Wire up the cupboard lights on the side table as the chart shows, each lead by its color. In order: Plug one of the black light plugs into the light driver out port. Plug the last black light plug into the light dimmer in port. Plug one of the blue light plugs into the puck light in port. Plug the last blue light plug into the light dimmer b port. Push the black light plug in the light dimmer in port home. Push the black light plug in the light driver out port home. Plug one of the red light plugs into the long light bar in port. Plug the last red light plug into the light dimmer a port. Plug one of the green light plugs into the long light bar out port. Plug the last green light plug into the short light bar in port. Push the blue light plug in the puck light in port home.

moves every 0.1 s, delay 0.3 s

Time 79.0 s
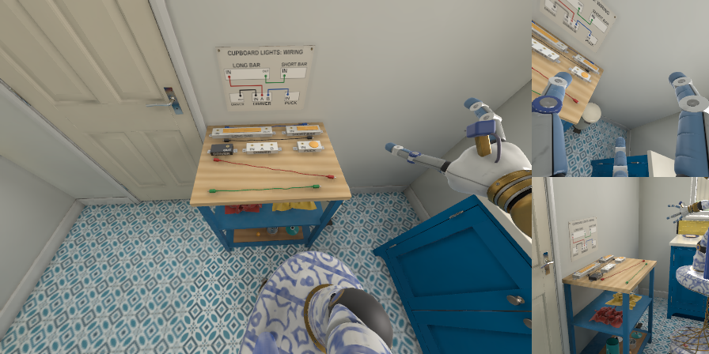C552 R586561323505532595598483501142t500418647i571541647m429541647e515538219

hold
R500500501t500506500i495497500m505497500
R500501502t500512500i490494500m510494500
R500501502t500511500i490494500m510494500
Rt500509499i491495499m509495499
Rt500506500i491495500m509495500
Rt500505500i490495500m510495500
Rt500506500i490494500m510494500
Rt500507500i490494500m510494500
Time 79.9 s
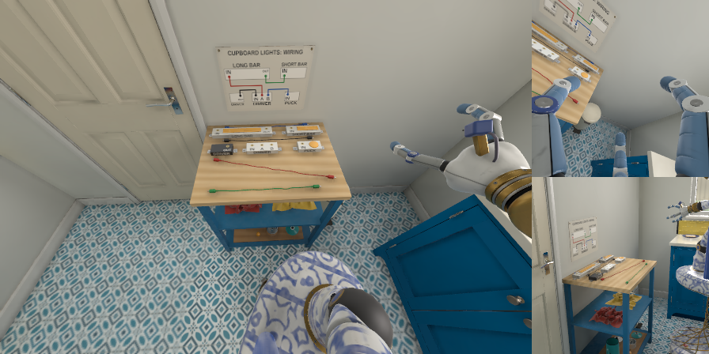C552 R586561324505532595598483500119t500432647i558533647m442533647e515537219

Rt500508500i490494500m510494500
Rt500508500i490494500m510494500 B505503507
Rt500508500i490494500m510494500 B513509520
R500500503t500508500i490494500m510494500 B523516535
Rt500508500i489494500m511494500 B532522548
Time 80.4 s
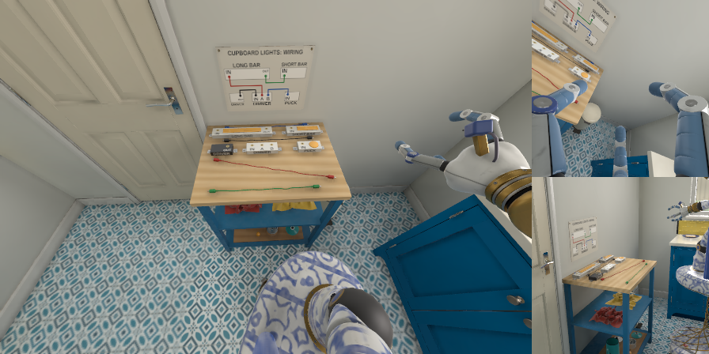C552 R586561324505532595598483500089t500442647i543525647m457525647e515537220

Rt500510500i489494500m511494500 B539527559
Rt500512500i495497500m505497500 B543531567
Rt500512500i495497500m505497500 B545533570
Rt500512500 B544532568
Rt500503499i495497498m505497498 B541530563
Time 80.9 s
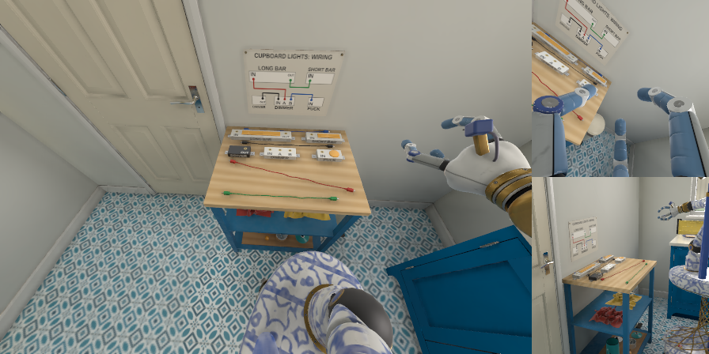C552 R586561324505532595598483501057t500456647i528516647m472516647e514537222

Rt500512496i483490493m517490493 B536525554
Rt500504500i499500500m501500500 B529520543
Rt500507499i494496498m506496498 B519513528
Rt500499502i508505503m492505503 B508506512
Ri506503502m494503502
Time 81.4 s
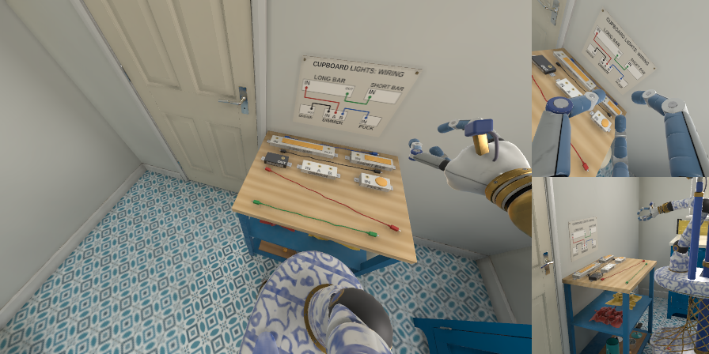C552 R586561324505532594598482500029t500472645i517510644m483510644e515537220

hold
hold
hold
hold
hold
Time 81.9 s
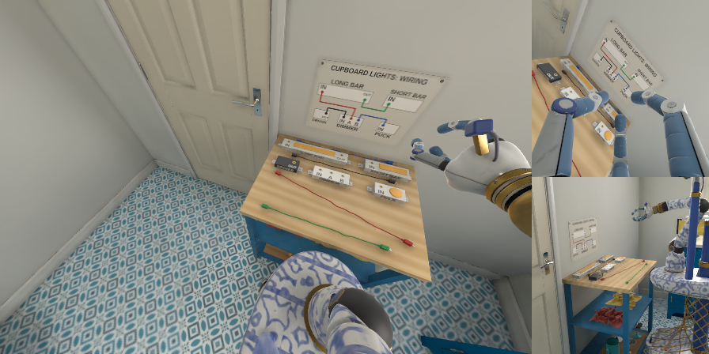C552 R586561324505532595598482500039t500472647i524514646m476514646e515537219

R500500502499500501500
R501502506498500504500
R503504513496499508500e515492508
R504506521494499512500e524488512
R505509529492499515500e531485518
R504513536489500518500e536483525
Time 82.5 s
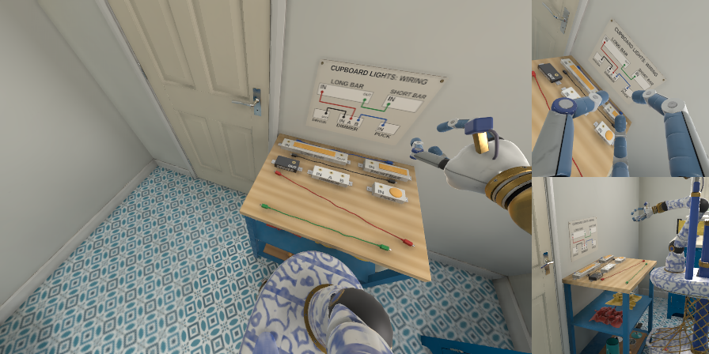C552 R587561326504534594599486501040t500472647i524514647m476514647e518536221

R502518543487500521500e540484533
R498524550485501523500e543487541
R494530556482503523500e543491549
R488536560480504522500e541495556
R482542563479505522500
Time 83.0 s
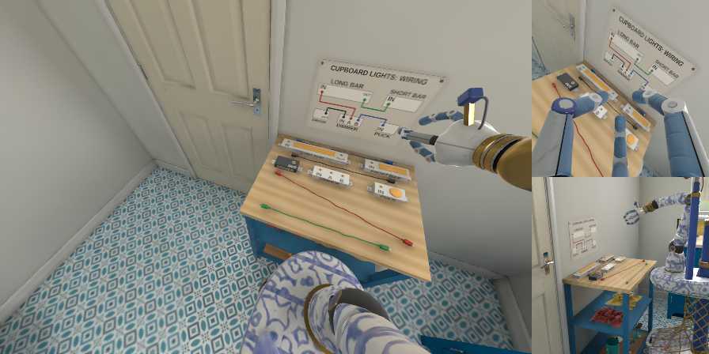C552 R587569343489550586598518502040t500472647i524514647m476514647e537528236

R475549564479507520500
R469553561478508518500
R464556557478509515500e516521567
R460558552479509513500
R457558545481509510500
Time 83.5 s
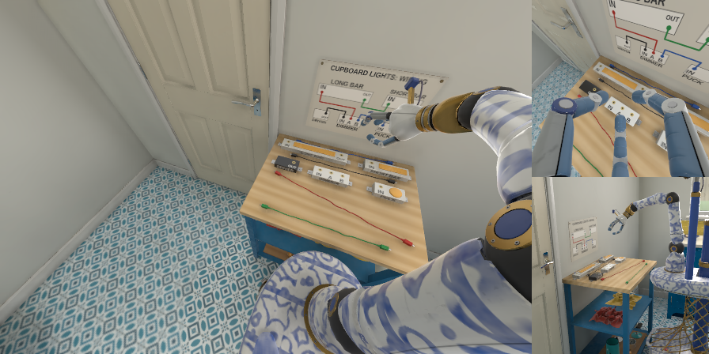C552 R578591374472571564584551480040t500472647i524514647m476514647e556530268

R458555536483509508500
R460551530485509506500e495529544
R465544523488508504500e495526535
R471536516490507503500e494522526
R478526510493505502500e494516519
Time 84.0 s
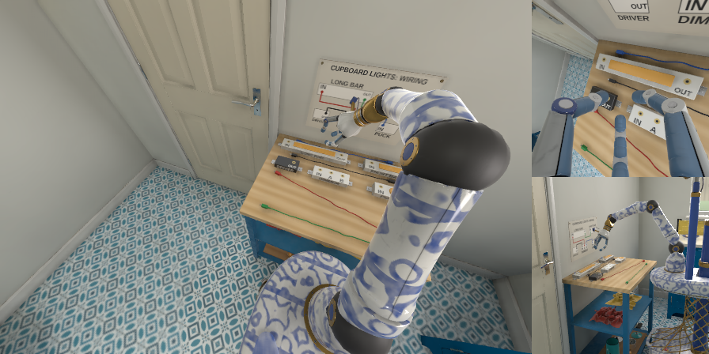C552 R556621397464584540567553448040t500472647i524514647m476514647e557545299

R486516506496503501500
R494506502
hold
hold
hold
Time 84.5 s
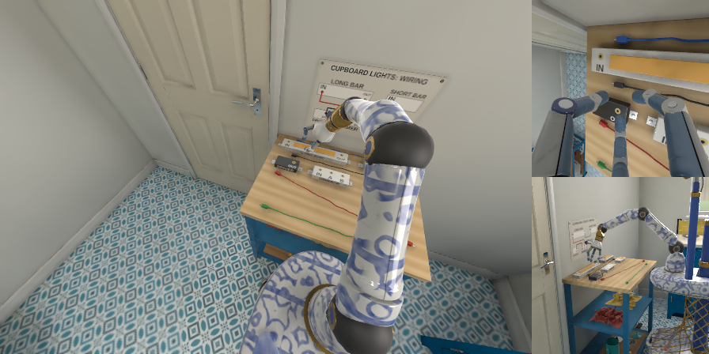C552 R544636403464588531560548435040t500472647i524514647m476514647e555552308

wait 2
R500499501
hold
R500500500
hold
Rt500502500i499499500m501499500
R500499501t500505500i496498500m504498500
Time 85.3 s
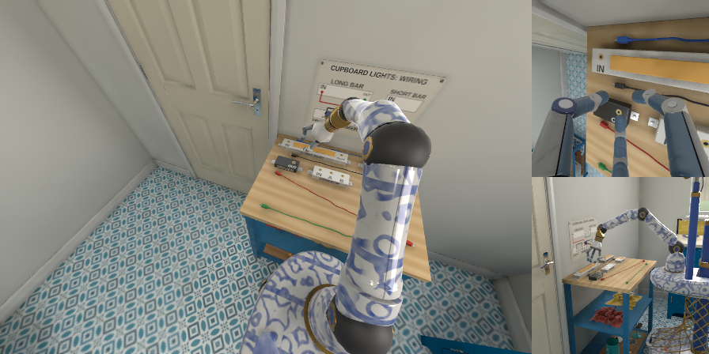C552 R544636404464588532560548436040t500472647i524514647m476514647e555552308

R499499502t500505500
R497509504t500505500i496498500m504498500
R496522505500499500500t500505500i496498500m504498500
R497526504t500505500i496498500m504498500
R498520503t500505500i496498500m504498500
R498510501t500505500i496497500m504497500
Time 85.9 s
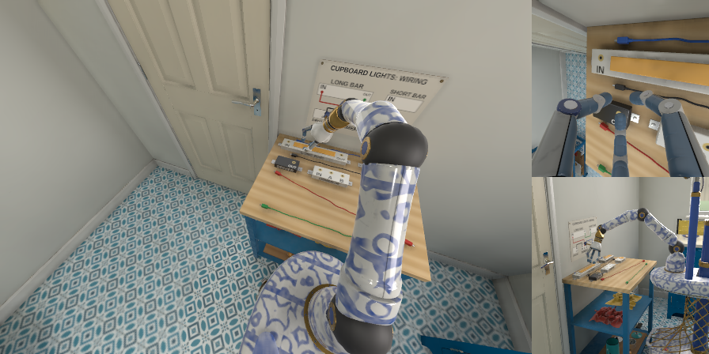C552 R543640405463588531560548436028t500479647i520511647m480511647e555555310

R499504500t500505500i496497500m504497500
Rt500505500i496497500m504497500
Rt500505500i495498500m505498500
Rt500505500i495498500m505498500
Rt500505500i495498500m505498500
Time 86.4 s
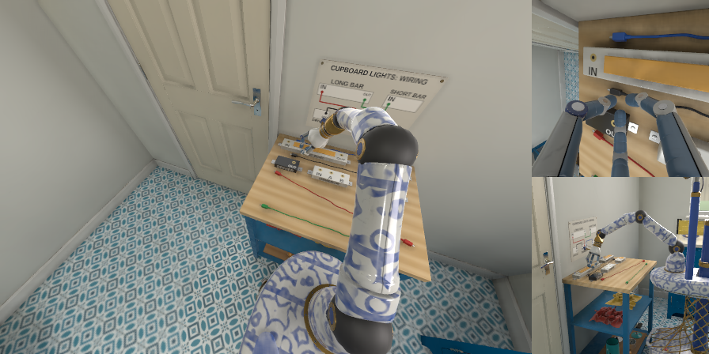C552 R542645406463588531560548436014t500487647i514508647m486508647e555557312

Rt500505500i495497500m505497500
R500500500t500505500i495497500m505497500
R499503501t500503500i495497500m505497500
R497507501t500504498i495497497m505497497
R497510502t500506497i493496496m506496496
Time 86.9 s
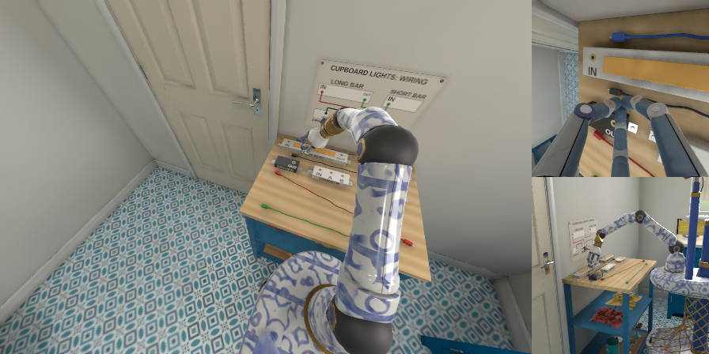C552 R542645406463588531560548436001t500493647i508505648m492505648e555557312

R497512501i494496496
R497513501i494496497m506496497
R498514501
R499513501
R499511501
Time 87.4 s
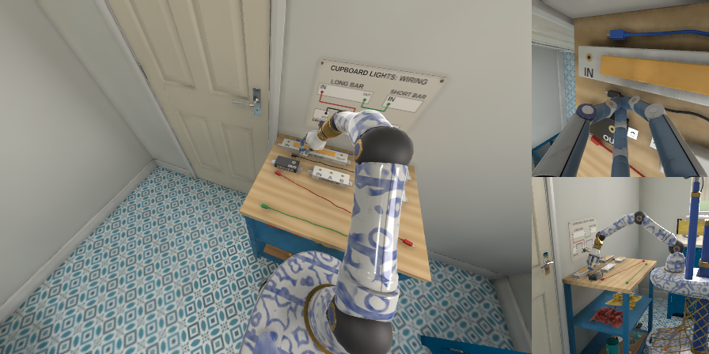C552 R541651406463588531560548436000t500494647i507505647m493504647e555559314

R499508500
R499506500
R498504501t500505497
R494502502
R490500504
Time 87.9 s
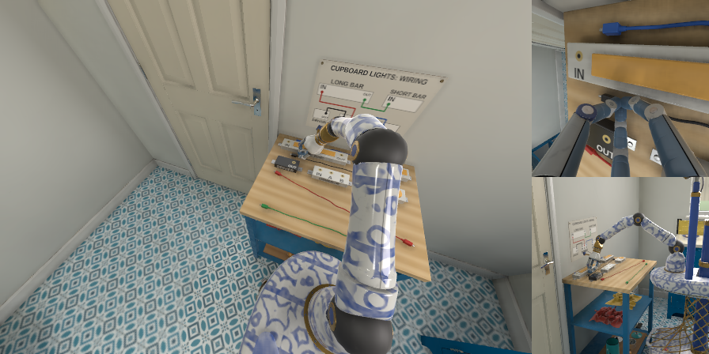C552 R540656407463588531560548436000t500494647i507505648m493504648e555562316

R487499505t500509496i490494494m510494494
R483499506t500512495i487492492m513492492
R481500507
R479500508
R479500508
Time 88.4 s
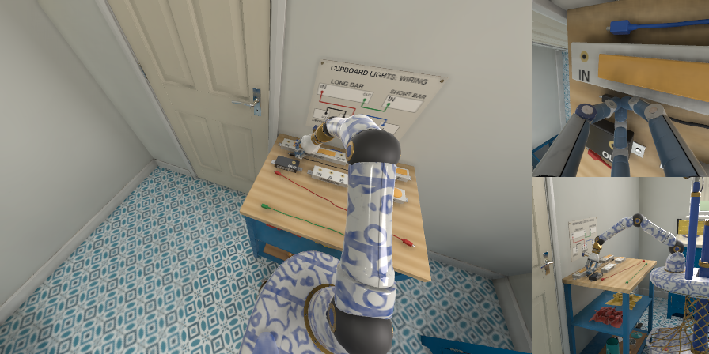C552 R535657409463588531560548436000t500495647i506505647m494505647e552563317

R479499508
R479500508
R479500508
R479500508
R481499508t500509495i489492493m511492493
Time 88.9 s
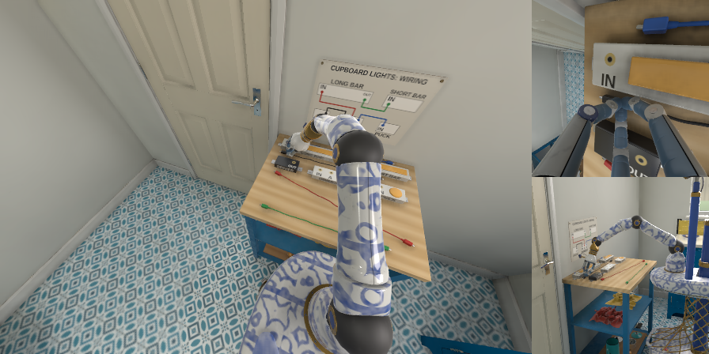C552 R524657413463588531560548436000t500495647i506505647m494505647e546566320

R483500507t500508496i490493494m510493494
R487500505t500507496i492494495m508494495
R490499503
R495497502t500506497i493495496m507495496
R499494500t500506497
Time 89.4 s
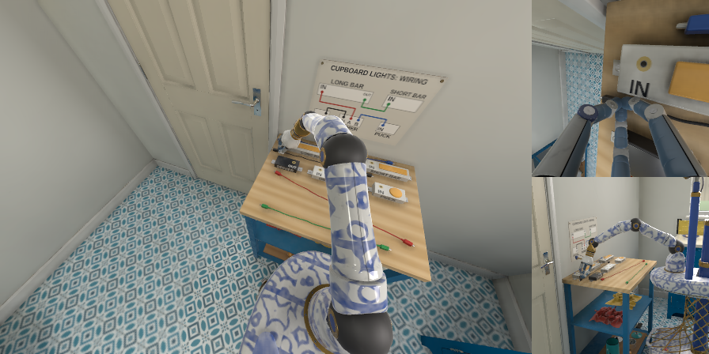C552 R515657416463588531560548436000t500495647i506505648m494505648e541570322

R501491498t500500498i498498497m502498497
R501488497t500488500i509504499m491504499
R501487496501501500500t500483499i516508499m484508499
R501488495t500480500i516509500m484509500
R501490493504501502500
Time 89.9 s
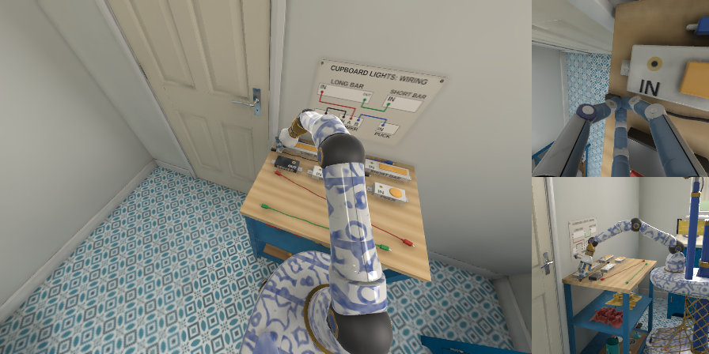C552 R513653416463588531560548436002t500492647i508505647m492505646e540568321

R501492493507502505500i506503500
R501494492510503507500
R500496493510504507500
R500498494510504506500
R500500495509503506500
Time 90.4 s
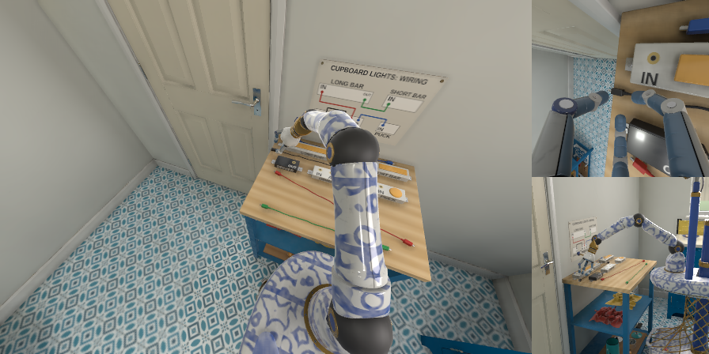C552 R514648413459582541554558439039t500472647i524514646m477514647e544560315

R500502496508502506500
R500503498506502504500
R500502499503501502500
R500501499501500501500
hold
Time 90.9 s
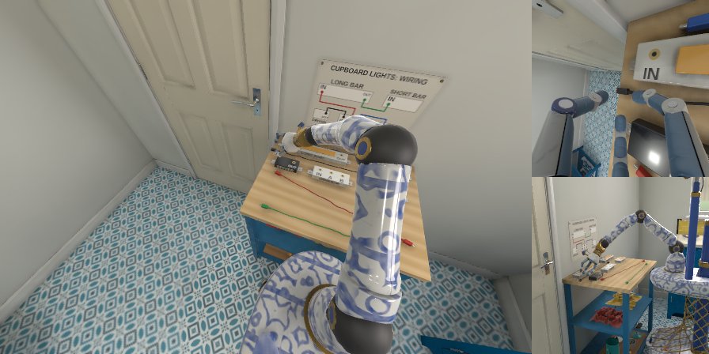C552 R514648412455571555545571446040t500472647i524514646m476514647e556557311

hold
Rt500503500i498499500m502499500
R499500502t500503499i498499499m502498499
R497500503501500501500t500506498i493496498m507496498
R496500504t500501500i500501500m500500501
R497500504501501501500t500502499i497499499m503499499
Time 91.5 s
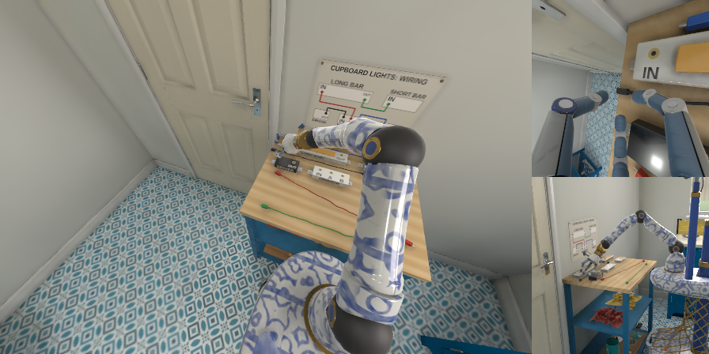C552 R514648412455570556544572446038t500473647i524513646m477513646e557557312

R496500504t500499501i501501501m499501501
R497500504501501501500t500501500i498499500m502499499
R497500504t500504499i495497498m506496498
R497501504501501501500t500500501i500500501m499500501
R496501504502501501500i502501501
